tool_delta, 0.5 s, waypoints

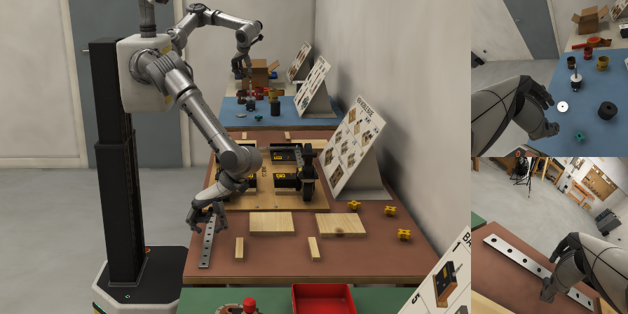R -90 657 1271, 0 100 0, -100 0 3, 20, tips 15 25 122, 18 76 124, 7 47 80, -11 43 71. L 46 434 2498, 28 96 4, 60 -14 -79, 36, tips 14 -24 134, 25 -77 135, 6 -77 135, -11 -77 131. Base. Camera 1508, -1 33 95, 100 2 0

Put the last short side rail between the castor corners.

R498500528499500500499t500499500i500500500m500500500r500500500 L500500500500500500499t500501500m500501500r500500500 B500500500
